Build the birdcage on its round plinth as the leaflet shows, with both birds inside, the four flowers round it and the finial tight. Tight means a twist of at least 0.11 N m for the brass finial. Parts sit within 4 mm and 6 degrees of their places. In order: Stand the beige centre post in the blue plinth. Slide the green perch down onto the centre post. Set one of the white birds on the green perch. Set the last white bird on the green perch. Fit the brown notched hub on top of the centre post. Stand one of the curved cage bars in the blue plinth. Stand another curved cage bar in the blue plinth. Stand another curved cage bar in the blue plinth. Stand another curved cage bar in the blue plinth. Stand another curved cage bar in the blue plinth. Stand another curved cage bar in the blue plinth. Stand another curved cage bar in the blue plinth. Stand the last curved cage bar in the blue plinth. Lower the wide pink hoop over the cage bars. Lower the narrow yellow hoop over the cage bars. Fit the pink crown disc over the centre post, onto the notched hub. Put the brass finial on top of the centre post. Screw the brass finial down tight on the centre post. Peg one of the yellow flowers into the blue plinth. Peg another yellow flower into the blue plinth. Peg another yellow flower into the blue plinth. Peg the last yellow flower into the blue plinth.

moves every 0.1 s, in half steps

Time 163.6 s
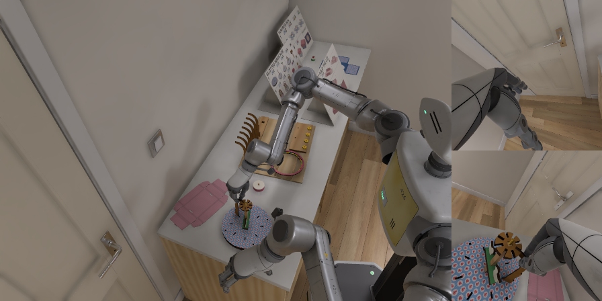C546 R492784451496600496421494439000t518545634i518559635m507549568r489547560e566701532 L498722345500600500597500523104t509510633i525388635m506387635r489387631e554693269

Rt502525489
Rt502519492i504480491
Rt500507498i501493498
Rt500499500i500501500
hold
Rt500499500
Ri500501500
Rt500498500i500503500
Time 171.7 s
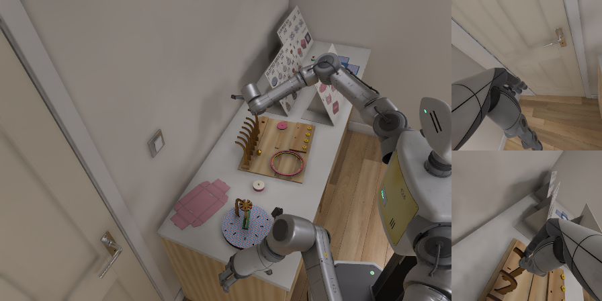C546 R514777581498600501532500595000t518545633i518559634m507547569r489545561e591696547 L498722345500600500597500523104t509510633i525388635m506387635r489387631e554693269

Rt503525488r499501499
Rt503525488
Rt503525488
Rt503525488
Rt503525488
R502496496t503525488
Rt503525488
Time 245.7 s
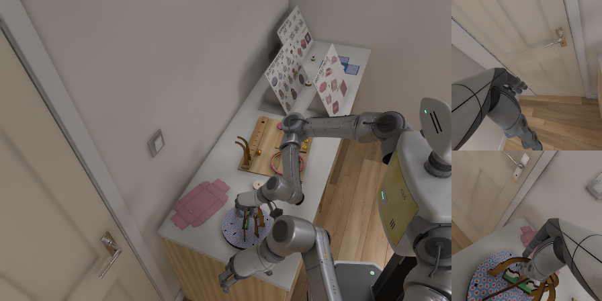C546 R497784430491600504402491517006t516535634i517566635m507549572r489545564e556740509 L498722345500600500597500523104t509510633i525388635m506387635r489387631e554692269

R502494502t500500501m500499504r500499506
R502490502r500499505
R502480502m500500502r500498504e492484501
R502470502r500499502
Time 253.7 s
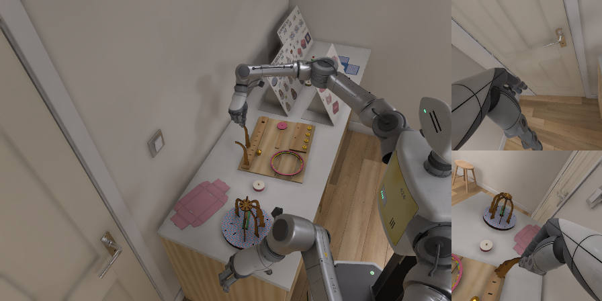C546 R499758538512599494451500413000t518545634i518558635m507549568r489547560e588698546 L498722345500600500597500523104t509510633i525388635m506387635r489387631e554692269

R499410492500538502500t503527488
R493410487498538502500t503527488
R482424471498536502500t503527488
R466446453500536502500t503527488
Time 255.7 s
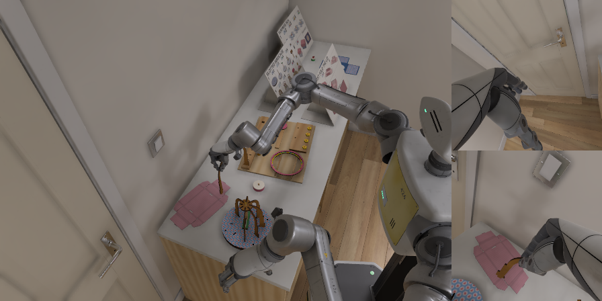C546 R474761472495600493408498539000t518545634i518558635m507549568r489547560e564708530 L498722345500600500597500523104t509510633i525388635m506387635r489387631e554692269

R529532417502536498500t502527488
R527530417504538498500t502527488
R529530417504538498500t502527488
R529530417502536498500t502527488
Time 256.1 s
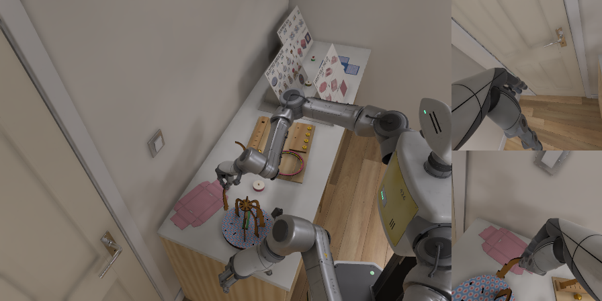C546 R480768454493600496423498564000t518545634i518558635m507549568r489547560e551717515 L498722345500600500597500523104t509510633i525388635m506387635r489387631e554693269

R526530426502534498500t502527488e451534414
R525528436504530498500t502527488e455510421
R522524444502520498500t502527488e463490437
R518522452502510498500t502527487e470482448
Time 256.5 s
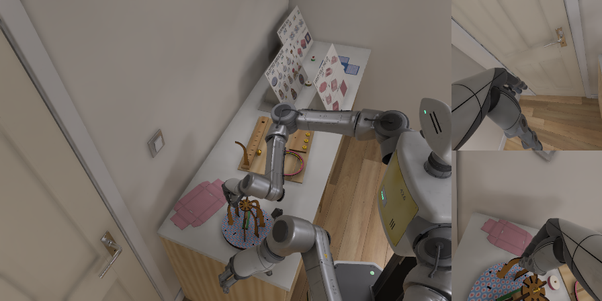C546 R485774439493600498439497579000t518545634i518558635m507549568r489547560e542720500 L498723345500600500597500523104t509510633i525388635m506387635r489387631e554693269

R515520463t502527487e479484462
R512518475t502526488e486490473
R509514487t502526488e493496485
R504506496498500500500t502526488e498500494
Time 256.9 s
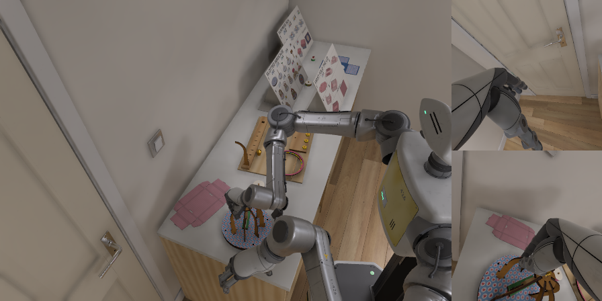C546 R487779432494600499440497580000t518545634i518558635m507549568r489547560e539717494 L498723345500600500597500523104t509510633i525388635m506387635r489387631e554692269

Rt502526488
Rt502526488
Rt502526488
Rt502526488
R504498504t502526488
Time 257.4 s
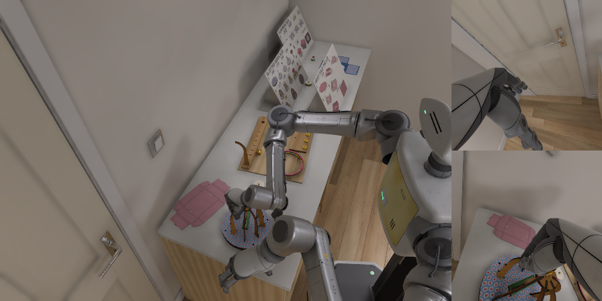C546 R487779432494600499440497580000t518545634i518558635m507549568r489547560e539717494 L498722345500600500597500523104t509510633i525388635m506387635r489387631e554692269

R502498506t502526488
Rt502526488
R502498504t502526488
Rt502526488
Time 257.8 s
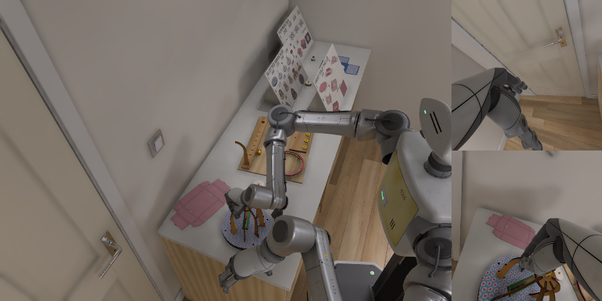C546 R487779433494600499440497580000t518545634i518558635m507549568r489547560e539717494 L498722345500600500597500523104t509510633i525388635m506387635r489387631e554692269

Rt502526488
Rt502526488
R502500502502502500500t502526488
R504502500t502526488
R504502500502502502500t502526488i505473486
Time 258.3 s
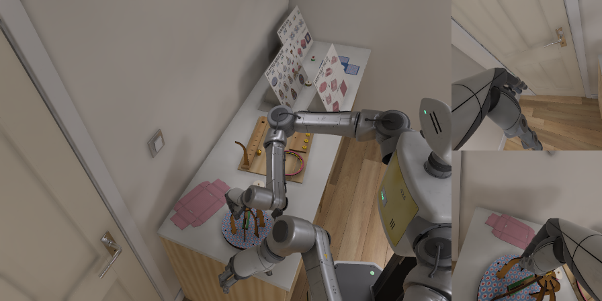C546 R487779433494600500441496580000t518545634i518558635m507549568r489547560e539717494 L498722345500600500597500523104t509510633i525388635m506387635r489387631e554692269

R502502500t502526488
R502504502t502526488
R504504502t502526488
R502504502t502526488
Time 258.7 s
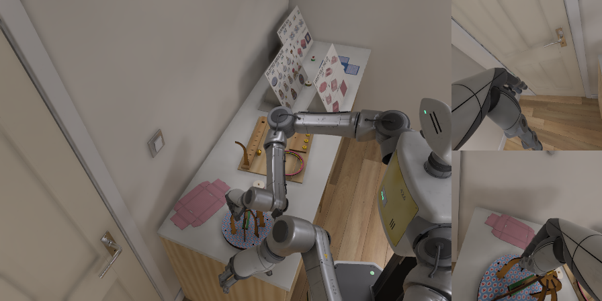C546 R487780433493600500441496581000t518545634i518558635m507549568r489547560e539718493 L498722345500600500597500523104t509510633i525388635m506387635r489387631e554693269

R502506502t502526488
R502506502t502526488
R504504502t502526488
R506502503498500502500t502526488
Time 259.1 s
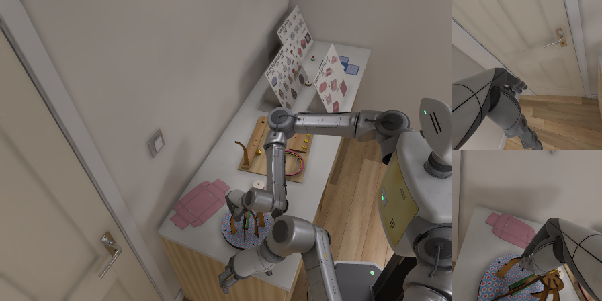C546 R487782432493600500441496581000t518545634i518558635m507549568r489547560e539719493 L498722345500600500597500523104t509510633i525388635m506387635r489387631e554692269

R506500505496500502500t502526488
R509500507496500504500t502526488
R509498507496500504500t502526488
R506498505t502526488
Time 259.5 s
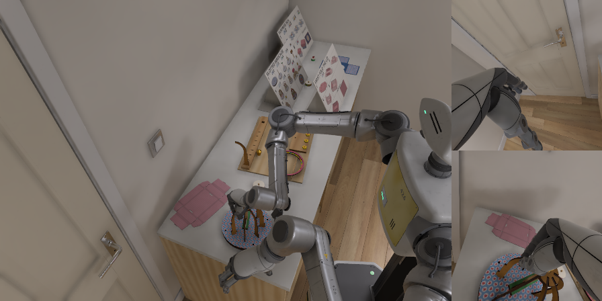C546 R488782434491600498441496581000t518545634i518558635m507549568r489547560e540720496 L498722345500600500597500523104t509510633i525388635m506387635r489387631e554693269

Rt502526488
Rt502526488
Rt502526488
R504500502t502526488
R508506505496500504500t502526488
R513512511495500508500t502526488
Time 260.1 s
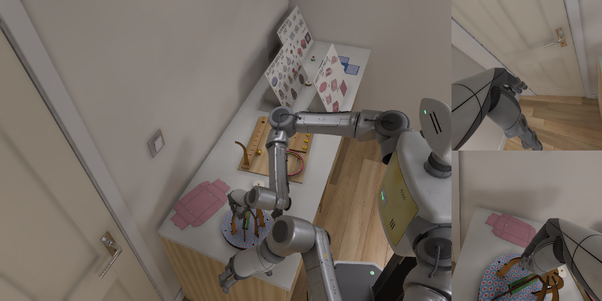C546 R489783434489599497441496581000t518545634i518558635m507549568r489547560e541721497 L498723345500600500597500523104t509510633i525388635m506387635r489387631e554693269

R511508509497500506500t502526488
Rt502526488
Rt502526488
Rt502526488
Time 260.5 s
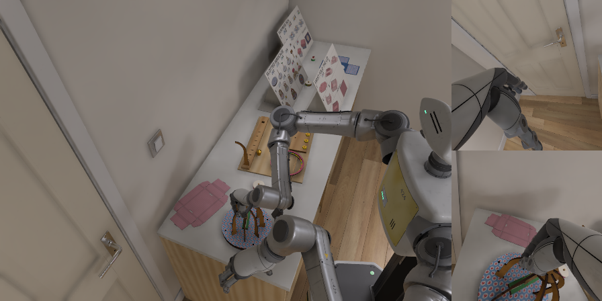C546 R490784435487599495441496581000t518545634i518558635m507549568r489547560e542722499 L498722345500600500597500523104t509510633i525388635m506387635r489387631e554693269

Rt502521491i504478490
R502500502t500508497i501491497
Rt500499500i501500500
Ri500501500
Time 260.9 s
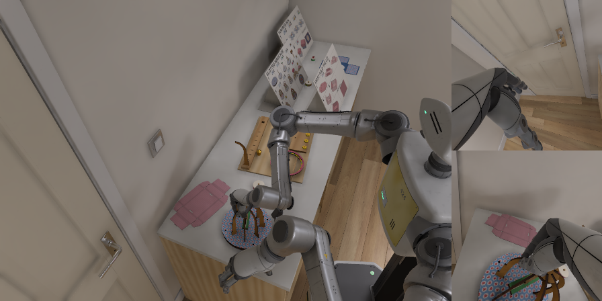C546 R490784435487599495441496581000t517544634i518559635m507549567r489547560e542722499 L498722345500600500597500523104t509510633i525388635m506387635r489387631e554693269

hold
Rt500500499i500501500
Rt500498500i500502500
Rt499493499i500507499m500500502r500499503
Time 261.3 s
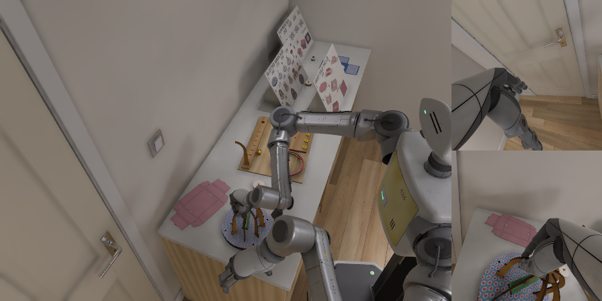C546 R490784435487599495441496581000t517542634i518561636m507549567r489547560e542722499 L498723345500600500597500523104t509510633i525388635m506387635r489387631e554693269

Rt499492500i499507499m500497505r500498506
Rt499495500i499504500m500500506r500497507
Rm500498506r500498507
R502492502m500500507
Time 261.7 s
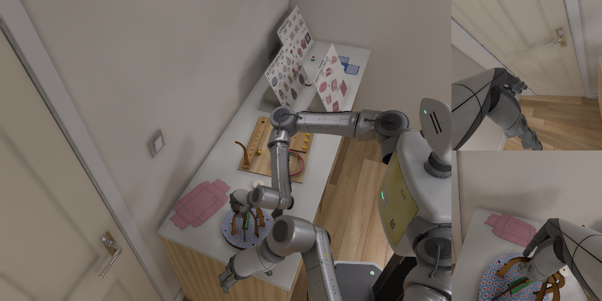C546 R490784435487599495441496581006t516535634i517567635m507547574r489544568e542722499 L498722345500600500597500523104t509510633i525388635m506387635r489387631e554693269

R502486502r500500503
R502476504m500501504
R503468508500504500500e496478504
R504462530500512498500
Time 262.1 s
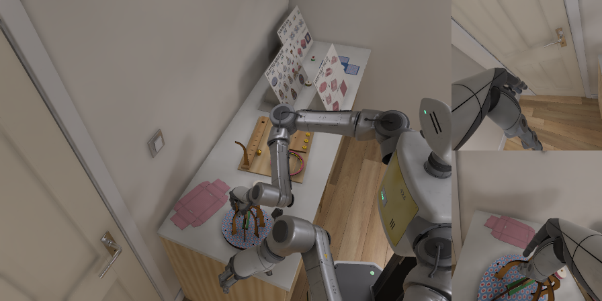C546 R490780435487599495442496581006t516535634i517567635m507547579r489544571e542719499 L498722345500600500597500523104t509510633i525388635m506387635r489387631e554693269

R507460556500520498500
R507466580500526496500e513454539
R508476598502530496500e520448549
R509484606502530496500e528466552
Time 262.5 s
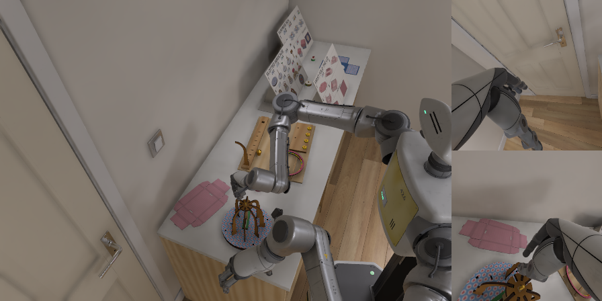C546 R491772452488599498458497591006t516535634i517567635m507547580r489544571e546711509 L498722345500600500597500523104t509510633i525388635m506387635r489387631e554692269

R509490606502530494500e528458548
R509494606502532494500e530458546
R509496606500532496500e532480542
R509500606500532496500e535492541
